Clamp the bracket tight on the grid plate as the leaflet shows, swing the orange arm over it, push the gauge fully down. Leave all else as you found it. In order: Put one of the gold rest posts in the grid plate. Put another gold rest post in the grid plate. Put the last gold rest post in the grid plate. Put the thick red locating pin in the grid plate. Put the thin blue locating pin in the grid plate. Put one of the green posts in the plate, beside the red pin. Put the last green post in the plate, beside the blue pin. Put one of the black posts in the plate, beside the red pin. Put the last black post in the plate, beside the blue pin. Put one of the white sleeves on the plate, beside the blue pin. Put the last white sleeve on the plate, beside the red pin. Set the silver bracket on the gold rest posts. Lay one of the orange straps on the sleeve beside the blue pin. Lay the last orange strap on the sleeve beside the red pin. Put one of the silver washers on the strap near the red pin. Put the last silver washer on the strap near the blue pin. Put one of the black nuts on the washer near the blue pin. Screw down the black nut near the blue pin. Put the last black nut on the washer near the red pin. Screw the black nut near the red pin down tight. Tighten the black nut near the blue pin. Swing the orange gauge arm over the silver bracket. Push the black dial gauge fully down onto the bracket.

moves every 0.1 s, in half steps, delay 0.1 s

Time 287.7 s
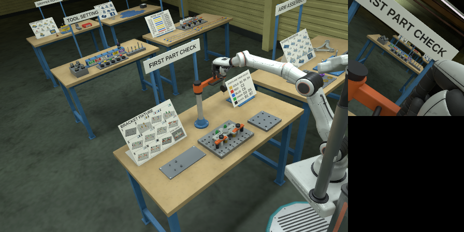C535 R542712655476592530443461573000t530563614i525568677m509562605r486557594l468555585e644672533

R502534501
R503534499
R504530497
R504520491502502501500
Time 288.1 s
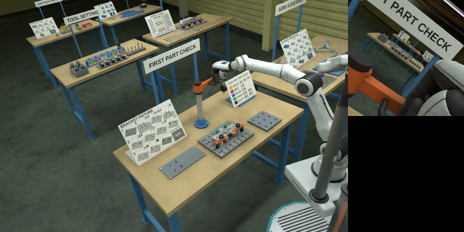C535 R542720656476592531444461573000t530563614i525568677m509562605r486557594l468555585e644672533

R508510484502506501500
R510502474500510500500
R511498468500514500500
R512498457498518499500i500497499
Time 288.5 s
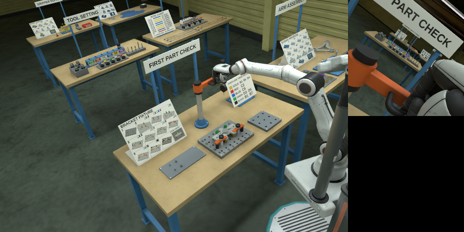C535 R543722652477592532448460576000t530563614i524574679m509562605r486557594l468555585e646669528

R510498447499520497500i501492497
R507498439499522497500i501490497
R502498436501524498500i501489496
R496498436500526500500i502488496
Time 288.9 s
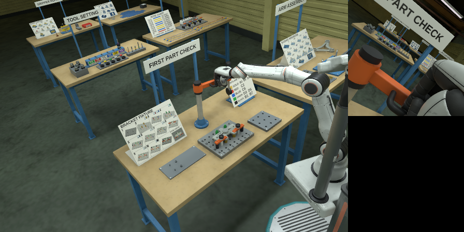C535 R544722643482592535458461582000t530563614i524572678m509562605r486557594l468555585e647667522

R490498437498526499500i501493498
R486496438499526497500i501493498
R481498438499526497500
R473498440499526497500i501494498
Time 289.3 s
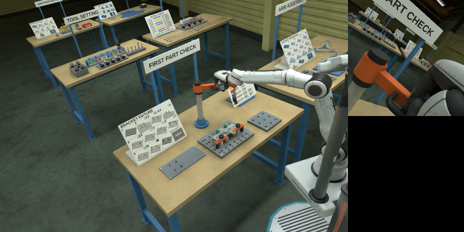C535 R542722629489592538476460589000t530563614i524569677m509562605r486557594l468555585e645665515

R468500442498526499500
R465500449498526499500
R464500456499524497500i500497499
R464500460499522497500
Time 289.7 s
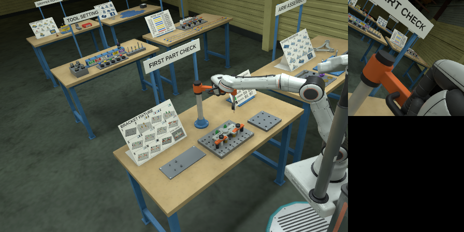C535 R536722619495592539492461592000t530563614i525566676m509562605r486557594l468555585e638668515

R464500465498520499500i500498499
R469500472498516499500
R473500478498512499500
R477500482500510500500
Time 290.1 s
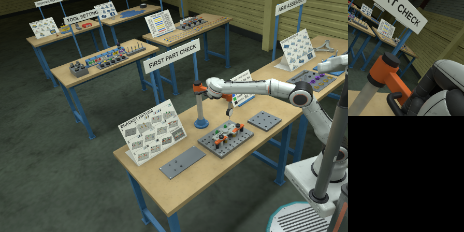C535 R529722613502592539505461592000t530563614i525566676m509562605r486557594l468555585e627674516

R482498487501510498500
R486498489501508498500
R487500489500506500500i499500500
R490500493500506500500i500501500
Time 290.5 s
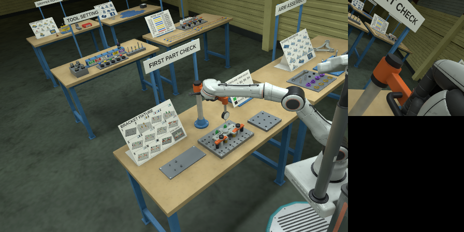C535 R524722610505592539512460591000t530562614i525566676m509562605r486557594l468555585e618681517

R488500492500504500500i499501500
hold
Ri499500500
hold
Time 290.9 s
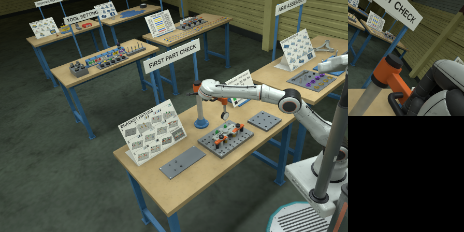C535 R523722610506592539515461591000t530563614i524569677m509562605r486557594l468555585e616683517

Ri500499500
Ri500496499
R506498501498496499500i501494498
R516494503498492499500i501493498
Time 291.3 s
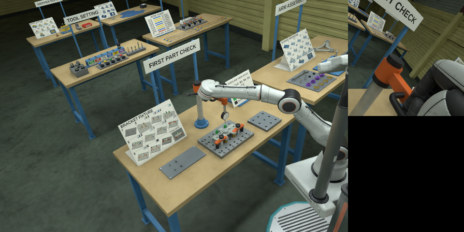C535 R522722609506592539515460591000t530563614i524572678m509562605r486557594l468555585e617682517

R515478501i501494498
R511452496i500497499
R514426494501498503500i500501500
R526412488503496504500i500502501
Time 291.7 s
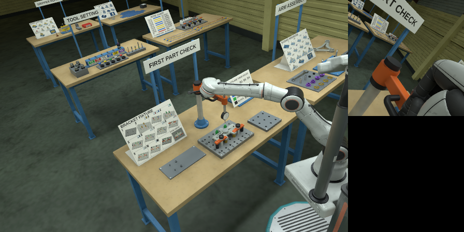C535 R524718610505592539511461591000t530563614i525565676m509562605r486557594l468555585e619680517

R538410481499488502500
R546414474496482498500
R553418468501486498500i499502501
R554424462506496501500
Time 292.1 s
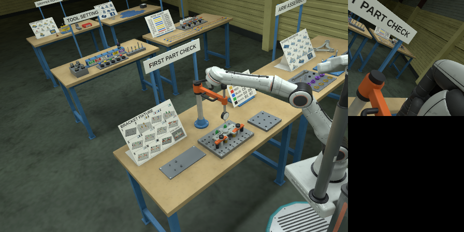C535 R532697606501592539503461592000t530563614i525566676m509562605r486557594l468555585e632670512

R556430454510506503500
R558442450510514503500
R553466455501514498500
R547486463494512495500
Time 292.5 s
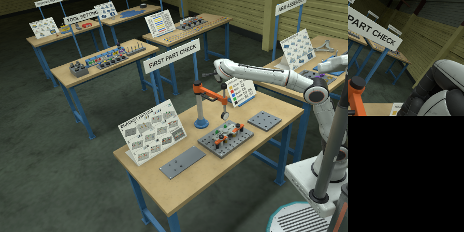C535 R542684598500590544507456589000t530563614i524568677m509562605r486557594l468555585e641665507

R531502477493508496500
R517512488495506497500
R509512495
hold
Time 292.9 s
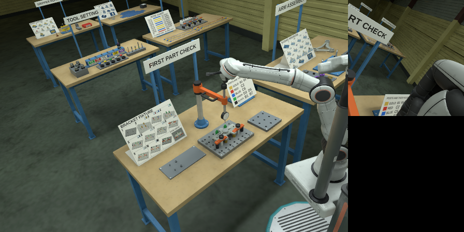C535 R549683592504591541511458590000t530563614i524568677m509562605r486557594l468555585e644664505

hold
hold
R504508506498500499500
R505518509
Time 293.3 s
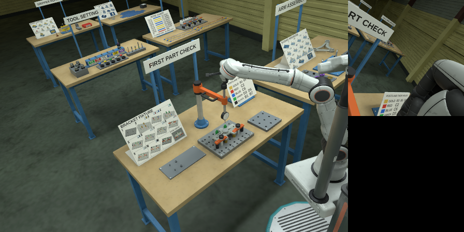C535 R550685592505591540511459591000t530563614i524568677m509562605r486557594l468555585e644664505

R504522506
R503522499
R501526498
R501536498
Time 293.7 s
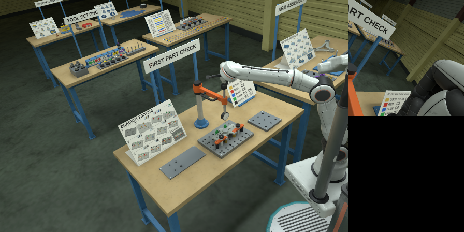C535 R550689593505591540512459591000t530563614i524569677m509562605r486557594l468555585e645664505

R501540498i500497499
R501538498i500499500
R501536498i501497499
R501534498i500498499
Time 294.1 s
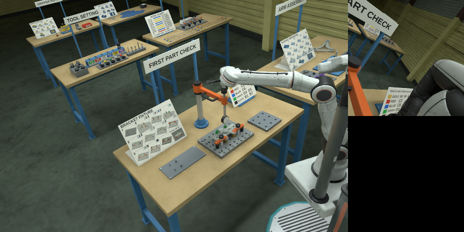C535 R550697593505591540511459591000t530563614i524568677m509562605r486557594l468555585e646663505

R501528498
R501524498i500501500
R501520498
R501514498
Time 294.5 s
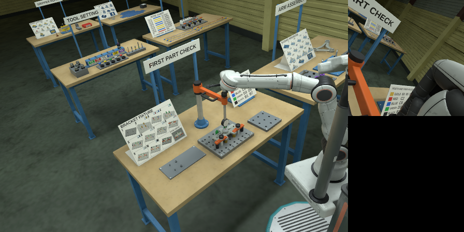C535 R549703593505591540512459591000t530562614i525566676m509562605r486557594l468555585e646663504

R503510499
R503512499i499503501
hold
Ri499504501
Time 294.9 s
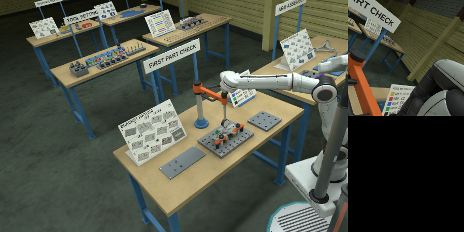C535 R549703592505591541511459590000t530562614i525566676m509562605r486557594l468555585e646663504

hold
Ri499503501
R504508502i499505502
R504492502i499504501
R505470498
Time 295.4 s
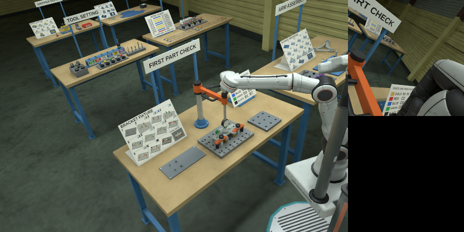C535 R549703592505591540511459591000t530563614i524568677m509562605r486557594l468555585e646663504

R510444480
R517432455i500502501
R524440436i500502501
R530452425i500501500
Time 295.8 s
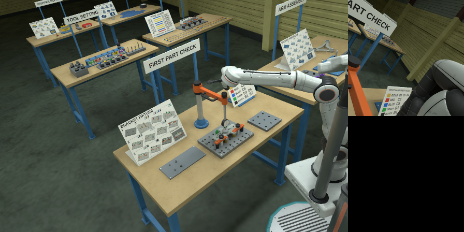C535 R551692586505591540511459591000t530563614i524568677m509562605r486557594l468555585e648663503

R530462421
R530464421498500499500
R525470434
R519478451
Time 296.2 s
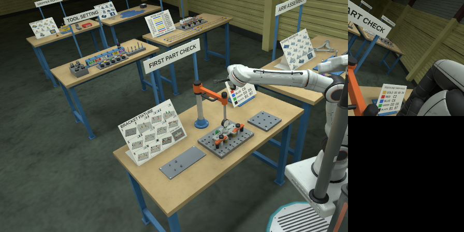C535 R557683570504591541511459590000t530562614i525565676m509562605r486557594l468555585e655660499

R510490476i499502501
hold
R504500502
Ri500501500
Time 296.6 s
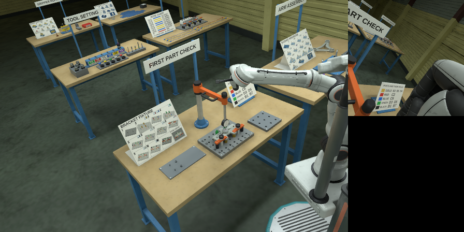C535 R559681565505591540511459591000t530563614i525567676m509562605r486557594l468555585e657660497

hold
hold
Rt500500503i499505502m500500501
Rt499498525i498525506m499501516r500499507l500499501
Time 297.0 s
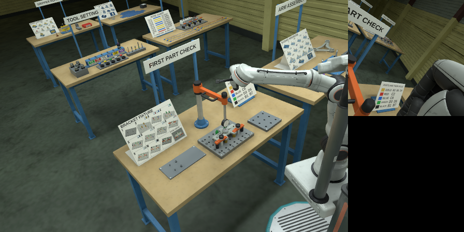C535 R559681565505591540511460591000t530563614i525568676m509562605r486557594l468555585e657660497

Rt495474554i500547506m498514544r499503536l501496520
Rt493442558i502560501m497555566r497540572l498514554
Rt493428535i506554495m498582553r497579569l493561566
Rt497452510i506535494m499571526r498580540l491592539
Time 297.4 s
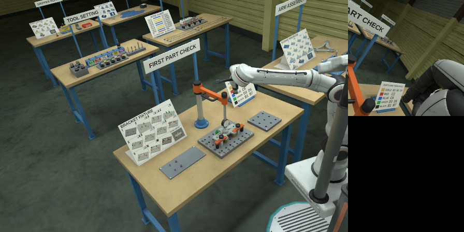C535 R559681565505591540511460591090t523510678i526632681m506611674r483592666l466570641e657660497

R503498499t499476498i504517496m500533505r500555507l494570508
Rt500490497m500511499r500523498l498536491
Rt500494498m500504499r500511498l500511495
Rl500507497
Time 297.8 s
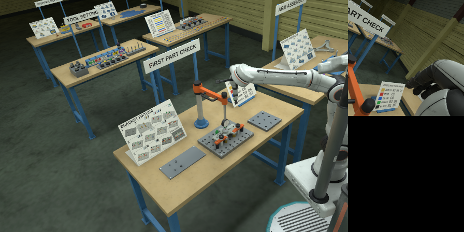C535 R559681565505591540511460591136t522486676i530649677m506647678r483647673l460643648e657660497

hold
hold
hold
hold
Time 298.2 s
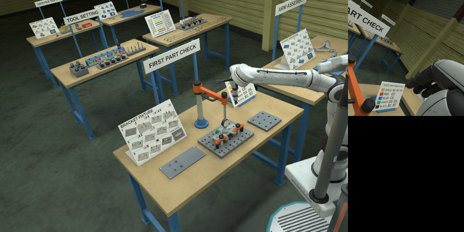C535 R559681565505591540511460591136t522485675i530649677m506649678r482650673l460647646e657660497

hold
hold
hold
hold
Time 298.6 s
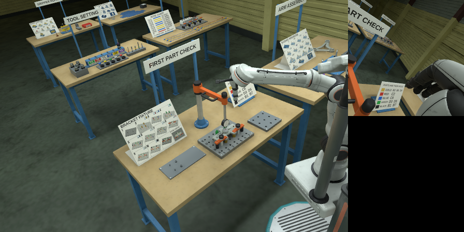C535 R559681565505591540511460591136t522485675i530649677m506649678r482650673l460647646e657660497

hold
hold
hold
hold
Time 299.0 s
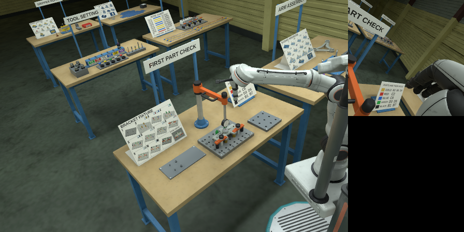C535 R559681565505591540511460591136t522485675i530649677m506649678r482650673l460647646e657660497

done
